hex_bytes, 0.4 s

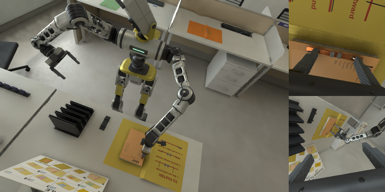R -300 730 656, 79 45 -41, 61 -58 54, 110. L 187 1026 324, 0 100 0, -31 0 -95, 80. Base. Camera 1064, 14 80 58, 98 -17 0

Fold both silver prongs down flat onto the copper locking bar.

80080080080080080000080880183080D7FE7F61C4800800800
